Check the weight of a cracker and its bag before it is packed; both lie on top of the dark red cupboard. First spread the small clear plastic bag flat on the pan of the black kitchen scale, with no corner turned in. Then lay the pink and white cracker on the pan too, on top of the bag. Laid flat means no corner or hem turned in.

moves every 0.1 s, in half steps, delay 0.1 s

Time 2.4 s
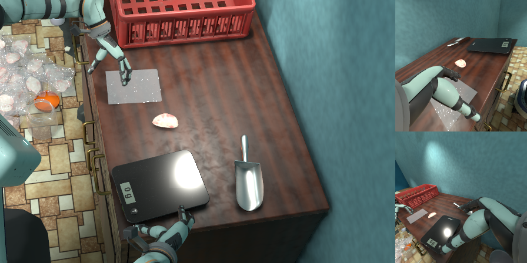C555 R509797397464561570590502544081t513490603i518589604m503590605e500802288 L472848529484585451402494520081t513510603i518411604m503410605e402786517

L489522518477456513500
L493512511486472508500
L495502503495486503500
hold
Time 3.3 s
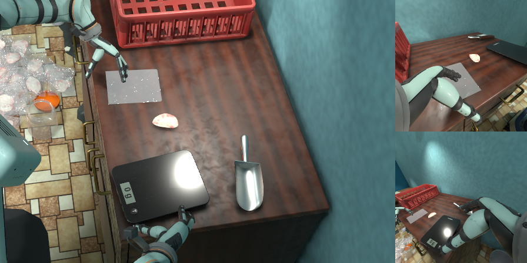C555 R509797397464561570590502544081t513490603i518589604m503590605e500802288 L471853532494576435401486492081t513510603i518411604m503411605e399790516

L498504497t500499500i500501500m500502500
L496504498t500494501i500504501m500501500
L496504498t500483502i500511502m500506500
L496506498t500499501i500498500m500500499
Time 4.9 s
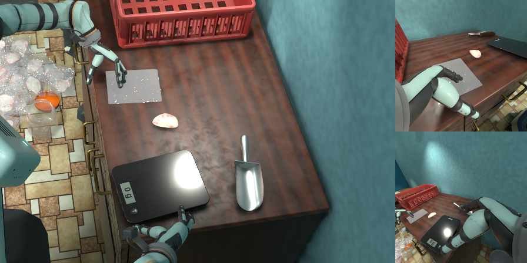C555 R509797397464561570590502544081t513490603i518589604m503590605e500802288 L471859532495576435401487492076t513506604i517419607m504415605e400795516

hold
hold
hold
L484500496
L468502493
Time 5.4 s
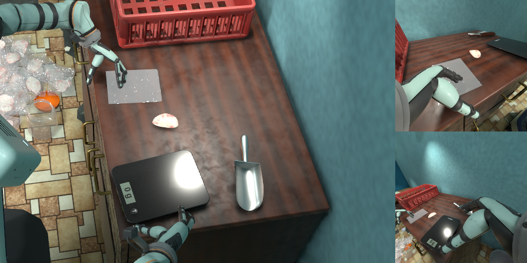C555 R509797397464561570590502544081t513490603i518589604m503590605e500802288 L471859532495576435401487492077t513506604i517419607m504415605e400794516

L457500490
L452500488
L450500489m498503501
L453500490m498504501
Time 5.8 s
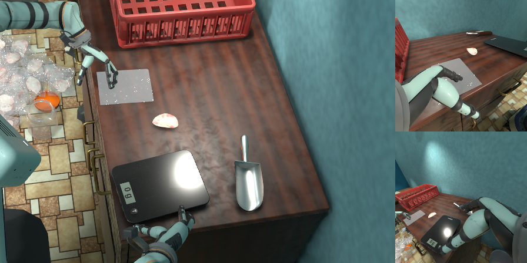C555 R509797397464561570590502544081t513490603i518589604m503590605e500802288 L463859531496576435401487492078t513506604i517419607m504413605e394791515

L458500492
L466500492m497505501
L478500494m497505501
Lm497505501
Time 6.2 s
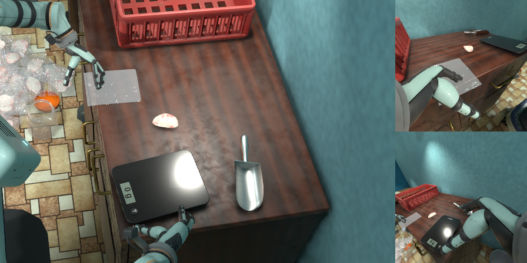C555 R509797397464561570590502544081t513490603i518589604m503590605e500802288 L455859530496576435401488492077t513506604i517419607m504414605e389787515

hold
Lm497506501
L496500498501500502500t500497500m498505501
L496496498506498490500t500495500i500499499m499506500
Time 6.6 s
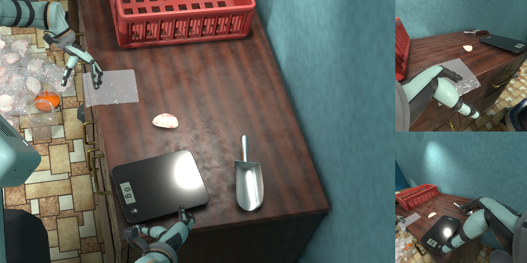C555 R509797397464561570590502544081t513490603i518589604m503590605e500802288 L454859530496576435401488492077t513506604i517419607m504414605e388786515

L495492499509496476500t500495500i500499499m500505500
L495496499512494468500t500496500i500499499m501504500
L496502498513494467500t500495500i500497498m501505500
L496506498515494466500m500505500
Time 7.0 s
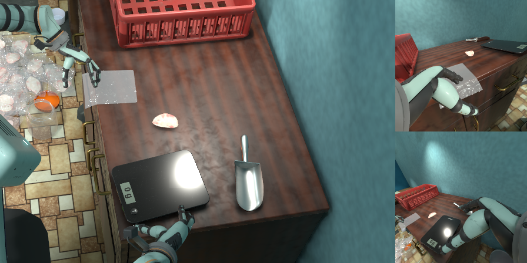C555 R509797397464561570590502544081t513490603i518589604m503590605e500802288 L454859530512580441401507488067t513500605i517421607m503420605e382788513

L497508499513492467500t500496500i500492498m500505500
L495510499513492467500t500496500m500505500
L495510499513494467500t500496500m500505500
L498510497513494467500t500496500m500505500
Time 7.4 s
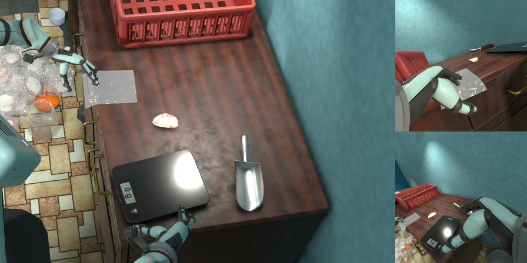C555 R509797397464561570590502544081t513490603i518589604m503590605e500802288 L454861530535580451407532486062t513495605i517415606m504427605e373798507

L502510496513494467500t500496500m500505500
L506508499513494467500t500496500m500505500
L509506499513494467500t500496500m500505500
L511504498513492467500t500496500m500505500
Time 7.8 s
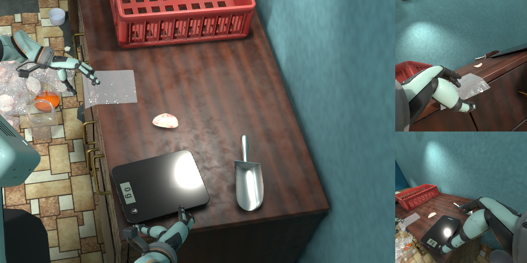C555 R509797397464561570590502544081t513490603i518589604m503590605e500802288 L456864531557572461418556486056t513491605i517413605m504433605e369811501

L510502497513492467500t500496500m500505500
L511502498515494466500m500505500
L511502498514494469500t500497500m500505500
L511498498508496482500t500497500m500505500
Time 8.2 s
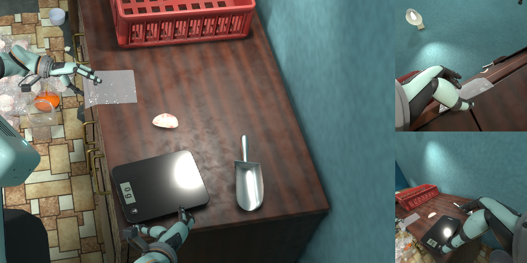C555 R509797397464561570590502544081t513490603i518589604m503590605e500802288 L459865531575559471436576489049t513487605i517413605m504439605e371823494

L508492498t500497500m500505500e509514495
L502492499t500497500m500505500
L497490499t500497500m500505500
L495490499t499497500m500506500
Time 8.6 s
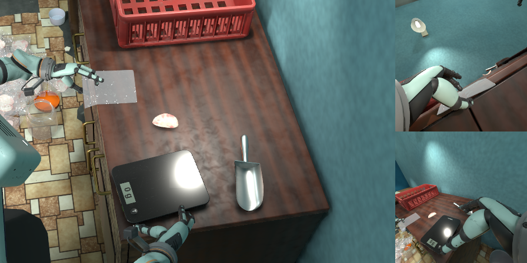C555 R509797397464561570590502544081t513490603i518589604m503590605e500802288 L461864531578556473440579490042t513484605i517413605m504445606e373828492

L494490497t499497500m500506500
L495490496t500497500m500506500
L496490498t500496500m500506500
L495490499t500496500m500506500
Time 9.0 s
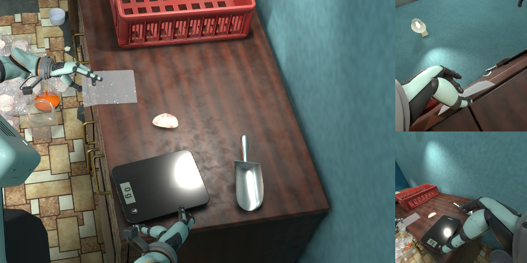C555 R509797397464561570590502544081t513490603i518589604m503590605e500802288 L460863531578556473440579490036t513481605i517413605m504451606e372827492

L495490499t500496500m500506500
L495490496t500496500
L495490496t500496500m500506500
L496492498t500496500
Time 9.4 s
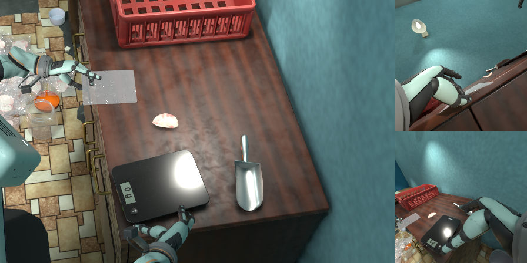C555 R509797397464561570590502544081t513490603i518589604m503590605e500802288 L459861531578556473440579490028t513476605i517413605m504458606e370826492

L497492499t500496500m500504499
Lt500496500
Lt500496500
Lt500495500
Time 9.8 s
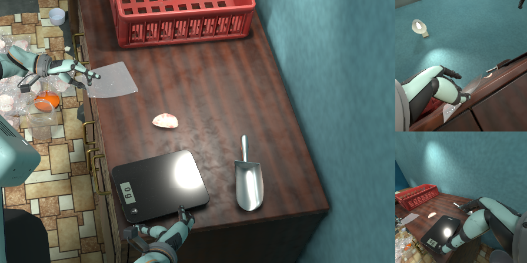C555 R509797397464561570590502544081t513490603i518589604m503590605e500802288 L459860531578556473440579490022t513472605i517413605m504462605e370825492

L498492497t500495500
L498476497501500502500t500495500
L499456498500500504500t499494499
L501434497499500505500t499493499
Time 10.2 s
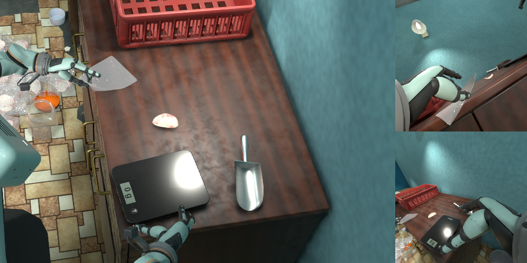C555 R509797397464561570590502544081t513490603i518589604m503590605e500802288 L458857531578557473439579490019t513468605i517413605m504461606e369824492

L503416498498500508500t499493499
L510410501499500510500t499492499
L519408501499502510500i500501500
L526410501498502508500t500490496i500505501m500505497
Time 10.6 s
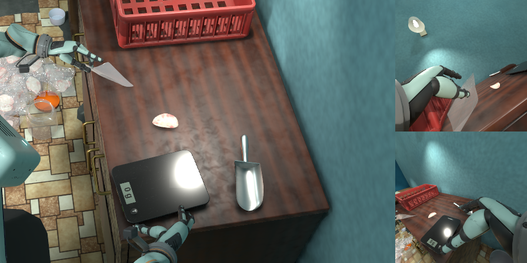C555 R509797397464561570590502544081t513490603i518589604m503590605e500802288 L460840531573562472433574490017t514465606i517413605m503459607e363813495

L532414503499500505500t500483494i500510502m501508496
L532420503499500505500t500483494i500510502
L527434503499500505500
L516460500i500504500
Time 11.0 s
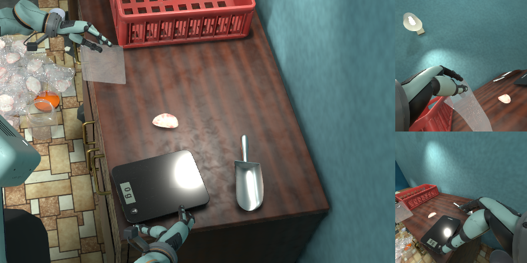C555 R509797397464561570590502544081t513490603i518589604m503590605e500802288 L467823532569566471429570489000t517453602i517423607m504462605e363799501

hold
L499494498500500500500
hold
hold
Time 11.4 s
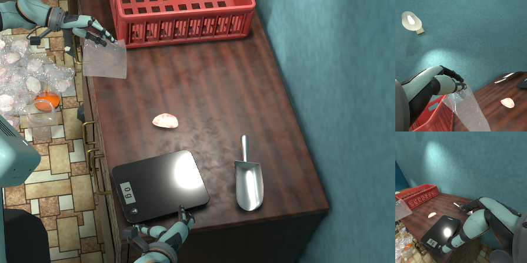C555 R509797397464561570590502544081t513490603i518589604m503590605e500802288 L468820533569567471428569489000t518450601i517426607m504464604e364795503

hold
hold
L496496498
L495494496e499506498
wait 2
